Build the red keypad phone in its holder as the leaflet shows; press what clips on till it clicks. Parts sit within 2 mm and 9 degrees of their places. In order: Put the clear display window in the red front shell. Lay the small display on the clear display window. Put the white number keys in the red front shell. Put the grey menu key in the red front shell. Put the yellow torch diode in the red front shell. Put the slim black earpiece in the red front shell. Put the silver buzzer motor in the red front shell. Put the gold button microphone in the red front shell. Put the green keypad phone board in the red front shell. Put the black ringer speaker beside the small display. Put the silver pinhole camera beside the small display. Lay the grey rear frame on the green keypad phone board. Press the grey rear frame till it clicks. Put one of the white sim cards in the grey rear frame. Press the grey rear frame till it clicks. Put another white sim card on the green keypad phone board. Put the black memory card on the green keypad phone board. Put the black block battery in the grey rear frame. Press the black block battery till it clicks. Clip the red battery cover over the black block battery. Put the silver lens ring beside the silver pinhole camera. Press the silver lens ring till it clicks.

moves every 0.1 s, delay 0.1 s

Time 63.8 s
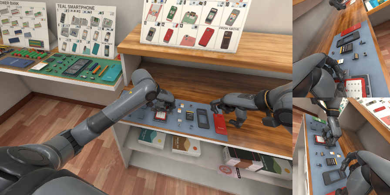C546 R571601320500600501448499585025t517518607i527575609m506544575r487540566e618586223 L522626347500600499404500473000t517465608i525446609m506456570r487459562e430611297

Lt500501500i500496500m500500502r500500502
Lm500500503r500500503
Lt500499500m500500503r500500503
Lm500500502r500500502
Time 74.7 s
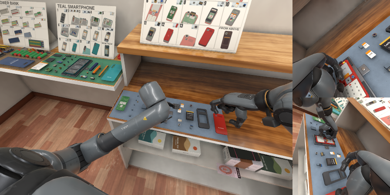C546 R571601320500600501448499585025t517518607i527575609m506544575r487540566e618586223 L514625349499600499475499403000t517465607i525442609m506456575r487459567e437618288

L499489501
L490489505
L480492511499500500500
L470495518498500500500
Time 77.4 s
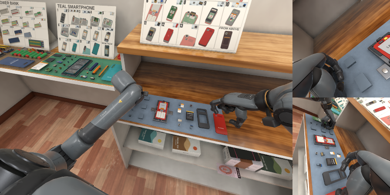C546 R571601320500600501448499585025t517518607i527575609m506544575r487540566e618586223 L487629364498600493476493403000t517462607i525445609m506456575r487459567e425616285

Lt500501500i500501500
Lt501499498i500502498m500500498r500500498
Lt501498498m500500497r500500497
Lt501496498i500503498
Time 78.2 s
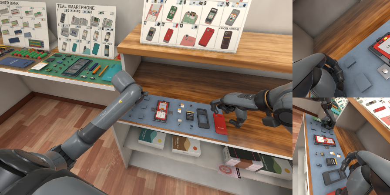C546 R571601320500600501448499585025t517518607i527575609m506544575r487540566e618586223 L487628364498600493476493403000t517462607i525446609m506456570r487459562e425616286

L499493501
L498493502
L495494504
L493496506
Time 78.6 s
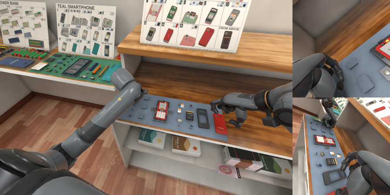C546 R571601320500600501448499585025t517518607i527575609m506544575r487540566e618586223 L486626365498600493476493403000t517462607i525446609m506456569r487459561e425616287

L494498505
L495499504
hold
hold
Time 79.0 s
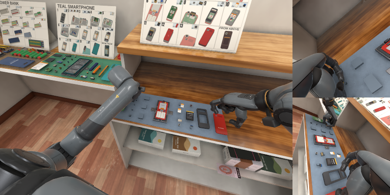C546 R571601320500600501448499585025t517518607i527575609m506544575r487540566e618586223 L484625367498600493476493403000t517462607i525446609m506456569r487459561e424615287

Lt500497499m500500499r500499499
hold
hold
Lt500499499i500502499
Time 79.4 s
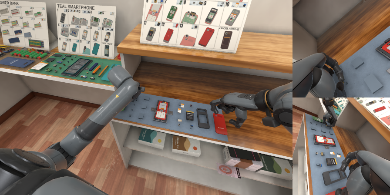C546 R571601320500600501448499585025t517518607i527575609m506544575r487540566e618586223 L484625367498600493476493403000t517462607i525446609m506456568r487458560e424615287

Lt501500500i500499500m500500501r500501501
Lt500501500
Lt500502500i500498500
Lt500504500i500496500m500500502r500500502
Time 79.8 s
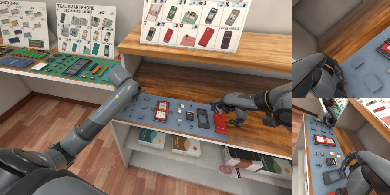C546 R571601320500600501448499585025t517518607i527575609m506544575r487540566e618586223 L484625367498600493476493403000t517463607i525445609m506456569r487459561e424615287

Lm500500504r500500503
Lm500500504r500500504
Lm500500504
Lr500500502
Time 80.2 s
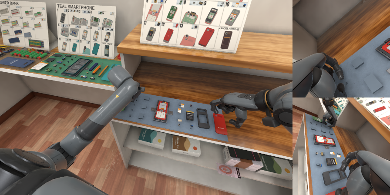C546 R571601320500600501448499585025t517518607i527575609m506544575r487540566e618586223 L484625367498600493476493403000t517466607i525442609m506456573r487459565e424615287

hold
Lr500500501
hold
hold
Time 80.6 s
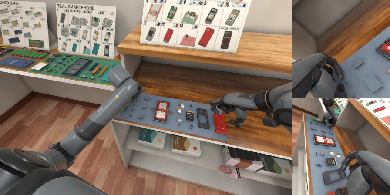C546 R571601320500600501448499585025t517518607i527575609m506544575r487540566e618586223 L484625367498600493476493403001t517466607i525442609m506456575r487459566e424615287

hold
hold
hold
hold
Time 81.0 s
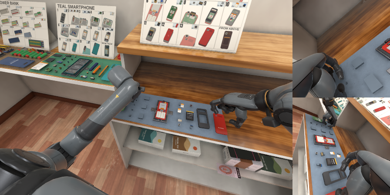C546 R571601320500600501448499585025t517518607i527575609m506544575r487540566e618586223 L484625367498600493476493403001t517466607i525442609m506456575r487459566e424615287

hold
hold
hold
hold
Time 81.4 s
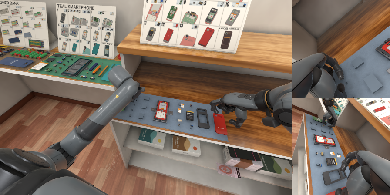C546 R571601320500600501448499585025t517518607i527575609m506544575r487540566e618586223 L484625367498600493476493403001t517466607i525442609m506456575r487459566e424615287

hold
hold
hold
hold
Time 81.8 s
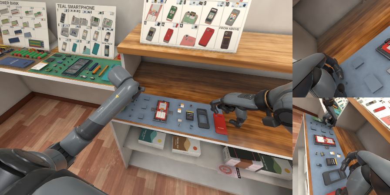C546 R571601320500600501448499585025t517518607i527575609m506544575r487540566e618586223 L484625367498600493476493403001t517466607i525442609m506456575r487459566e424615287

L496499498502500499500
L492497496504500499500
L490497495504500499500
L491499495503500499500
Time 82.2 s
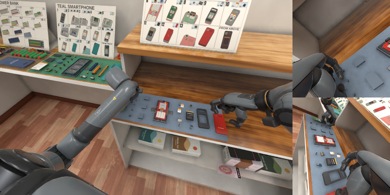C546 R571600320500600501448499585025t517518607i527575609m506544575r487540566e618586223 L481624366499600497476497403001t517466607i525442609m506456575r487459566e422616284

L494502497502499500500
L498504499501499500500
L500504500
hold
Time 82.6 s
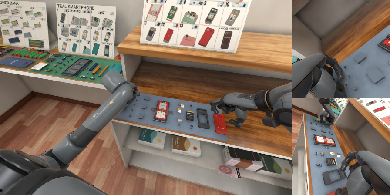C546 R571601320500600501448499585025t517518607i527575609m506544575r487540566e618586223 L479626365500600499477499403001t517466607i525442609m506456575r487459566e420616281

hold
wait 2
L500503500
L500507500
L499508500
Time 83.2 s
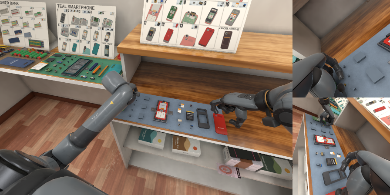C546 R571601320500600501448499585025t517518607i527575609m506544575r487540566e618586223 L479627365500600499477499403001t517466607i525442609m506456575r487459566e420616280

L500506500
hold
L500501499
Lt500497500i500503500
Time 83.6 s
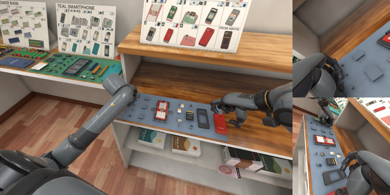C546 R571601320500600501448499585025t517518607i527575609m506544575r487540566e618586223 L479629365500600499477499403001t517466607i525442609m506456575r487459566e420617280

Lt500495500i500505500
Li500505500
Lt500496500i500505499
Lt500497500i500504499
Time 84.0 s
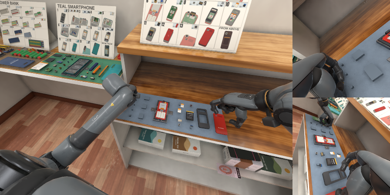C546 R571601320500600501448499585025t517518607i527575609m506544575r487540566e618586223 L479629365500600499477499403000t517462608i525446610m506456575r487459566e420617280

Lt501499499i500502498
Li500503498m500500497r500500497
Lt501498498
Lt501496498i500503499m500500497r500500497
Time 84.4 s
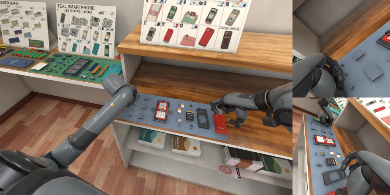C546 R571601320500600501448499585025t517518607i527575609m506544575r487540566e618586223 L479629365500600499477499403000t517463608i524447609m506456572r487459564e420617280

Lm500500497r500500497
L500496500
L500493500
L500491500m500500498r500499499
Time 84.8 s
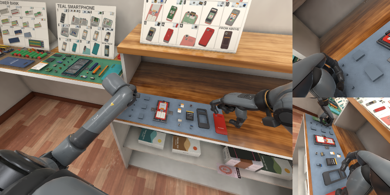C546 R571601320500600501448499585025t517518607i527575609m506544575r487540566e618586223 L479627365500600499477499403000t517462608i524447609m506456570r487459561e420616280

L501491499
L508490494e500498505
L516491487500501500500
L525495481
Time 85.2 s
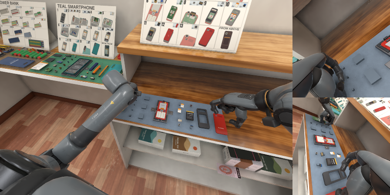C546 R571601320500600501448499585025t517518607i527575609m506544575r487540566e618586223 L483623362500600499476499403000t517462608i524447610m506456568r487458561e421616282

L529499477
L527502479
L521505484
L511507491
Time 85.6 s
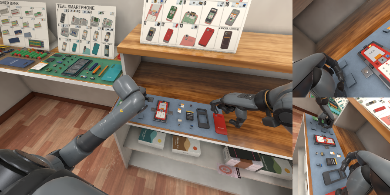C546 R571601320500600501448499585025t517518607i527575609m506544575r487540566e618586223 L494624354500600499476499403000t517462608i524447610m506456568r487458561e425618282

L504507497
hold
hold
hold
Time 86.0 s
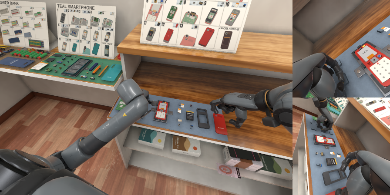C546 R571601320500600501448499585025t517518607i527575609m506544575r487540566e618586223 L495626353500600499476499403000t517462608i524447610m506456568r487458561e426618281

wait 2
L499501500
L499502500
L500502500
L500502500t500498499
Lt500499500i500501500
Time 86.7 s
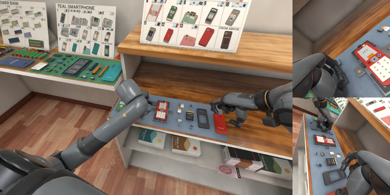C546 R571601320500600501448499585025t517518607i527575609m506544575r487540566e618586223 L495627353500600499476499403000t517462608i524447610m506456568r487458561e425619281

Lt500501500i500499500
Lt500502500i500498500
Lt500503500i500497500
Lt500504500i500495500m500500503r500501502
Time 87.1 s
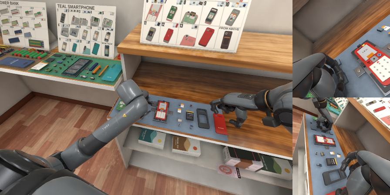C546 R571601320500600501448499585025t517518607i527575609m506544575r487540566e618586223 L495627353500600499476499403000t517464608i525446610m506456568r487458561e425619280

Lt500502500m500500505r500501504
Lm500500505r500501504
Lm500500504r500500504
hold
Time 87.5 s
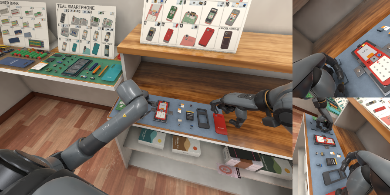C546 R571601320500600501448499585025t517518607i527575609m506544575r487540566e618586223 L495627353500600499476499403001t517466608i525441610m506456573r487460565e425619280

hold
L502500498504500499500
L503501497508500498500i500500499
L502501498510500498500
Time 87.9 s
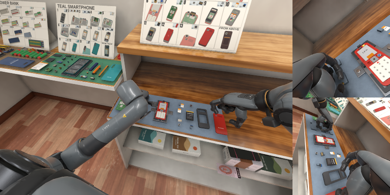C546 R571601320500600501448499585025t517518607i527575609m506544575r487540566e618586223 L495627353501600503476503403001t517466608i525441610m506456574r487459567e424619278

L501501499510500498500
L501501500506500498500
L500501502
L500500503
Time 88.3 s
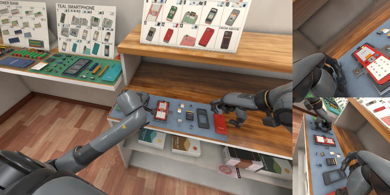C546 R571601320500600501448499585025t517518607i527575609m506544575r487540566e618586223 L496627353504599514476515404001t517466608i525441609m506456574r487459567e422619274

L501500503
hold
hold
hold
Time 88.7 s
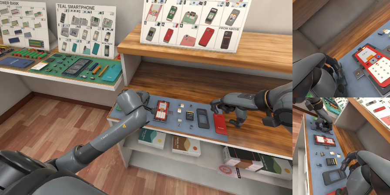C546 R571601320500600501448499585025t517518607i527575609m506544575r487540566e618586223 L496627354504599514476514404002t517467608i525441609m506456574r487459567e422619275

L499499500496500501500t501499499
L498497500492500502500
L497496500490500503500
L497497500490500503500
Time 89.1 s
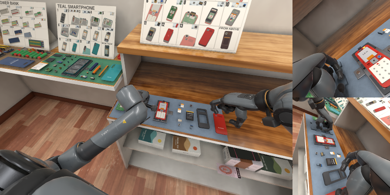C546 R571601320500600501448499585025t517518607i527575609m506544575r487540566e618586223 L495626354501600505476505403001t518466607i525441609m506456574r487459567e424619279

L498500500
L500503500
hold
hold
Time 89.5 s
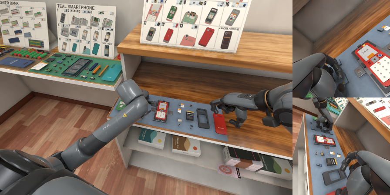C546 R571601320500600501448499585025t517518607i527575609m506544575r487540566e618586223 L495627354500600500476500403001t518466607i525441609m506456574r487459567e426619281

Lt500498500i500502500
L500500500499500500500t500496500i500505500
hold
Lt500496500i500505500
Li500505500
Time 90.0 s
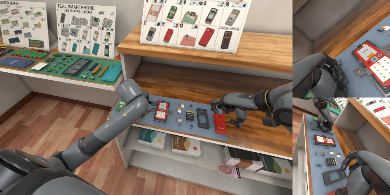C546 R571601320500600501448499585025t517518607i527575609m506544575r487540566e618586223 L495627354500600499476499403000t518462607i525446609m506456574r487459567e426619281

Lt500501500i500501500
Lt500499499i500502498m500500499r500500499
Lm500500497r500500497
Lt501496498i500503498
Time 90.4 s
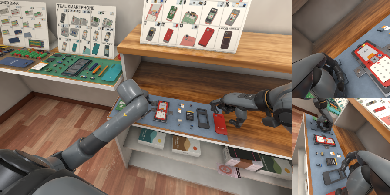C546 R571601320500600501448499585025t517518607i527575609m506544575r487540566e618586223 L495627354500600499476499403000t517463608i524447609m506456573r487459565e426619281

Li500503499m500500497r500500497
Lm500500497r500500497
Lm500500497
Lr500499498
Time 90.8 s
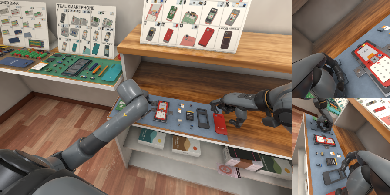C546 R571601320500600501448499585025t517518607i527575609m506544575r487540566e618586223 L495627354500600499476499403000t517463607i524447609m506456569r487459562e426619281

R502499500 L500499500
R513498501 L500494500
R526498502 L502489499
R539499502 L513489498
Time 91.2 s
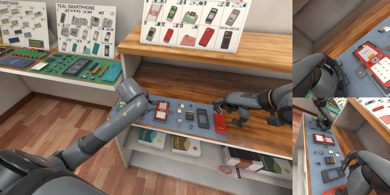C546 R577600321500600501448499585025t517518607i527575609m506544575r487540566e619585222 L495625353500600499476499403000t517463607i524447609m506456569r487458561e427618282

R547500503 L526492497
R552502503 L539494496
R552503503 L548496496
R551504503 L551497496
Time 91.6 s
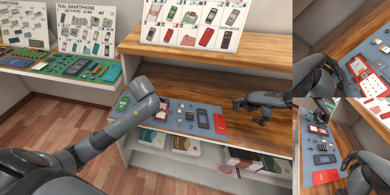C546 R598601322499600501448499585025t517518607i527575609m506544575r487540566e620582218 L510622352500600499476499403000t517463607i524447609m506456569r487458561e438618289

R550505504 L550497495e534494518
R551506504 L550498495
R550508504 L550499495
R542509503 L550499495
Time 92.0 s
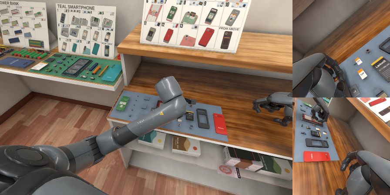C546 R620604324499600501448499585025t517518607i527575609m506544575r487540566e621580220 L532621350499600499476499403000t517463607i524447609m506456569r487458561e454615296

R532508502 L551499494e533486515
R518507501 L551500494e527478524
R505505500 L550501495e524472528
R500503500 L549501495e525467526
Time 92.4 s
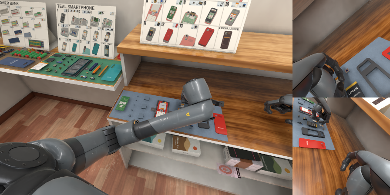C546 R629606324499600501448499585025t517518607i527575609m506544575r487540566e621580222 L554621348499600499476499403000t517463607i524447609m506456569r487458561e467606305

L550501495e528464523
L551502495e532463518
L549503495e535467509
L541503496500500499500e533477498
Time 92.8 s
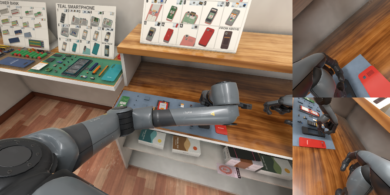C546 R629607324499600501448499585025t517518607i527575609m506544575r487540566e620580222 L576622346498600499476499403000t517463607i524447609m506456569r487458561e481591312

L532504497
L518507498
R499500500 L506510499
L500509500
